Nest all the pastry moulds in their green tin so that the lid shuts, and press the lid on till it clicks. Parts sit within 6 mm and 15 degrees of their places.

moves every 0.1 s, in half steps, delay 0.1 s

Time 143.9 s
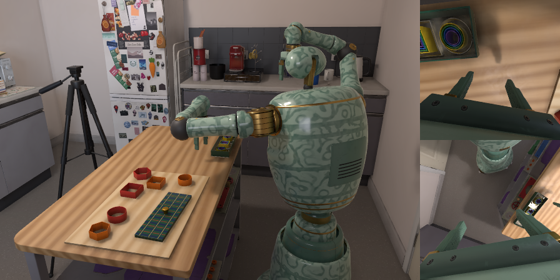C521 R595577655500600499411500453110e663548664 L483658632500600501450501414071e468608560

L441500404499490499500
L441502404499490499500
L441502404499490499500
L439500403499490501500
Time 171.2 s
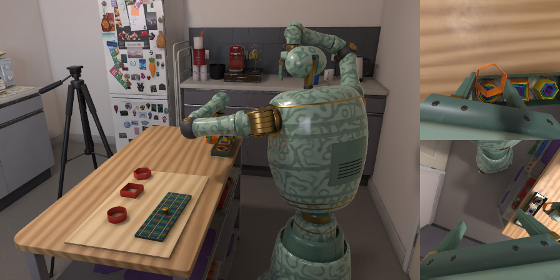C521 R595577655500600500411500453110e663548663 L500656654480597510547501588058e476615582

L552502598503518500500
L554502599503516500500
L552502598503516500500
L546504587503518500500
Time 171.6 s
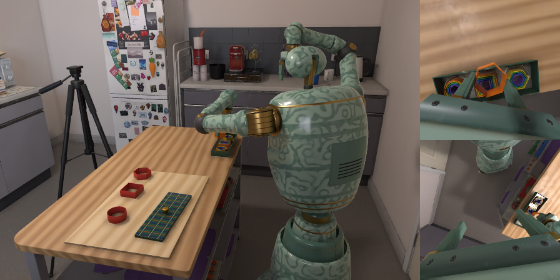C521 R595577655500600500411500453110e663548663 L512656676482598512558501581058e490616601

L538504574503516500500
L527504554504512501500
L516502533504508501500
L504502514503504500500
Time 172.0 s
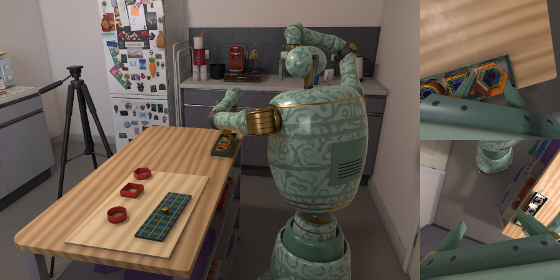C521 R595577656500600500411500453110e663548663 L520657690483597514566501575058e504616613

L497500503501502499500
L499500499
hold
L501500499
L505508494504502493500
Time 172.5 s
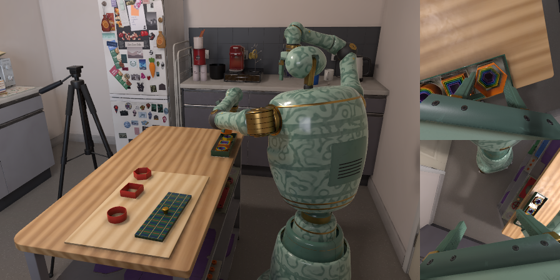C521 R595577655500600500411500453110e663548664 L520658691484597515568500574058e506616614

L509516492509504487500
L507518493508502488500
L503516497
L500520500
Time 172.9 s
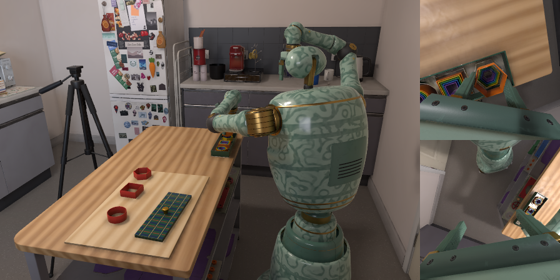C521 R595577655500600500411500453110e664548664 L522660690490598520568492573058e503620611

L500526500
L501532499
L501536499
L500528500
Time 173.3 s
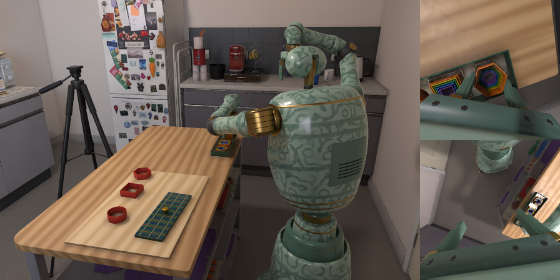C521 R595577655500600500411500453110e663548664 L522666690491598520568492573058e503623610

L499516499
L499510499500500500505
hold
hold
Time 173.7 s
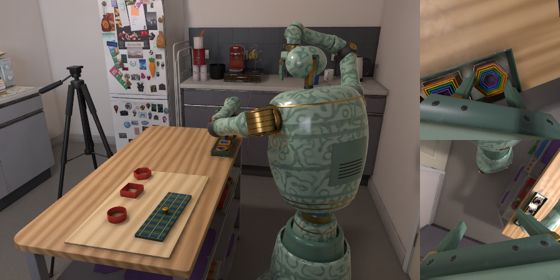C521 R595577655500600500411500453110e663548664 L522669690490598520568492573059e504624610

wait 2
L499504499
L499502499501500499510
L499502499501500499506
hold
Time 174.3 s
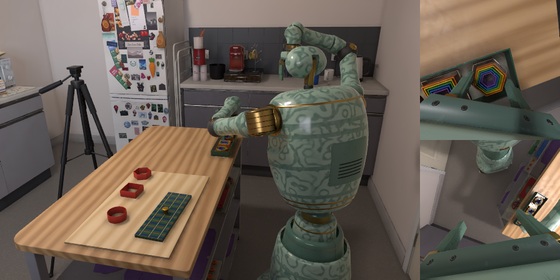C521 R595577655500600500411500453110e664548664 L522669690490598520568492573066e504624610

L499504499500500500500
L499498499
L498474496
L495450493
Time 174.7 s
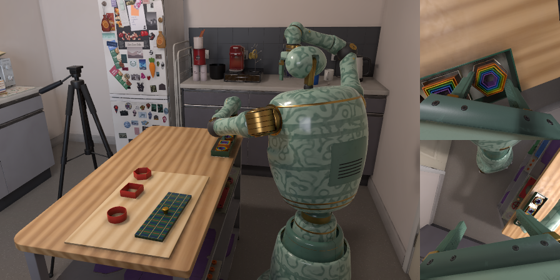C521 R595578656500600500411500453110e663548664 L522669690490598520568492573066e504624610

L484454475499496499500
L469472454497494497513
L451484432497492497500
L440488414496492499500
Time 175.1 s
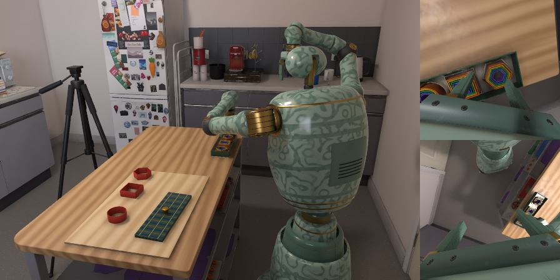C521 R595577656500600499411500453110e663548664 L517660683491598519566492575079e498621607

L434492406496492499500
L434496406494492497500e436504419
L434496406494492497500
L434498406494492497500
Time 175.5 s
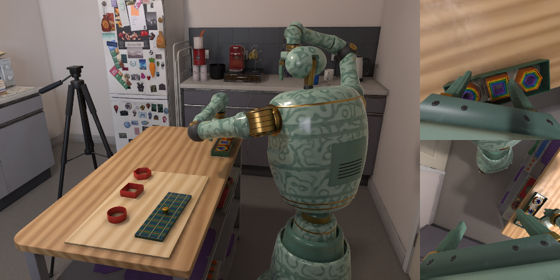C521 R595577655500600499411500453110e664548664 L502659664491598516561493579079e483621591

L434496406494492497500
L435498404494492497500
L434498406494492497500
L434498406494492497500
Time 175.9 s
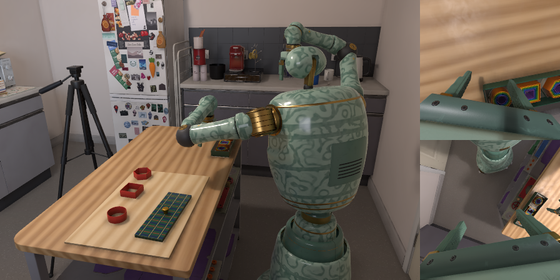C521 R595577655500600499411500453110e663548664 L488658643491599513556494582079e472619571

L435498407496492496500
L435500407497492497500
L434500406496492499500
L434498406494492497500
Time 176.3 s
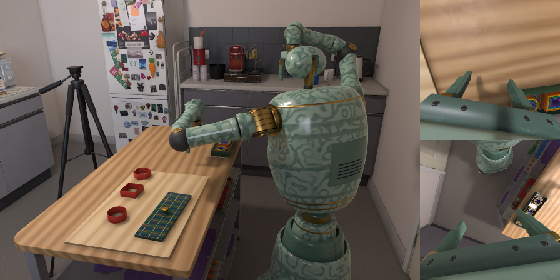C521 R595577655500600499411500453110e663548664 L473658623492599510551495586079e468615549

L435498407496492496500
L434500409497492497500
L435500407496492499500
L437500409496492499500
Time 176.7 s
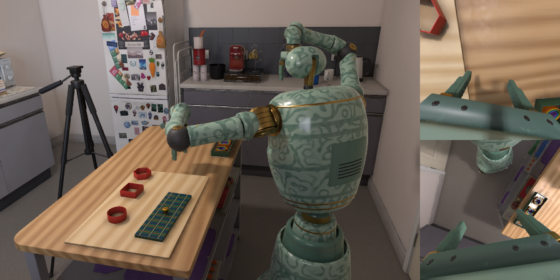C521 R595577655500600499411500453110e663548664 L458658603494600507546496589079e469606529

L435500410497492497500
L434500409497492497500
L435500407497492497500
L437502409497492497500
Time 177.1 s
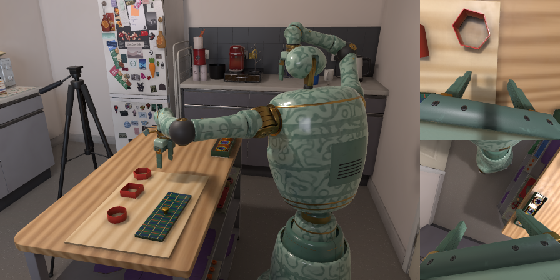C521 R595577655500600500411500453110e663548664 L444659583496600505540497592079e474595515

L437502409497492497500
L434502409497492497500
L434502409496492499500
L435504410496492499500
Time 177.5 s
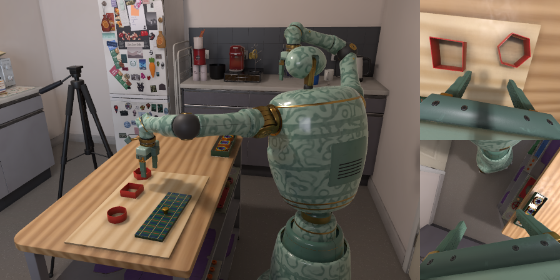C521 R595577655500600500411500453110e663548664 L430659563498600503535498594079e478588509

L443506420497492497500
L452506430497492497500
L466504451
L480504471497496500500
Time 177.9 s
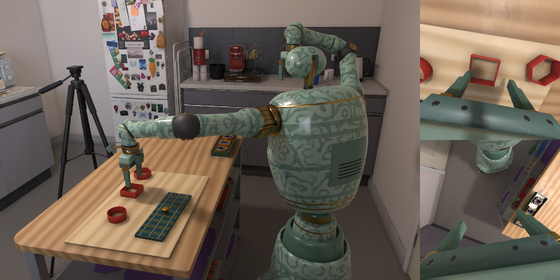C521 R595577655500600500411500453110e663548664 L418661547500600501529499596079e478588508

L492502488
L498500496
hold
hold
hold
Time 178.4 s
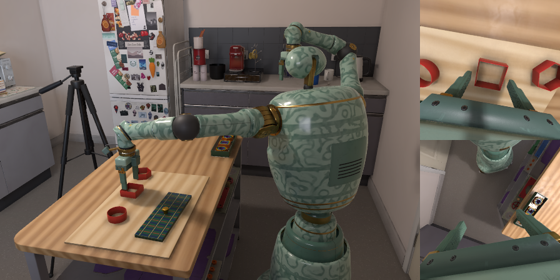C521 R595577655500600500411500453110e663548664 L416661544500600500528500596079e478588509

hold
hold
L501498501
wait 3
L506514500
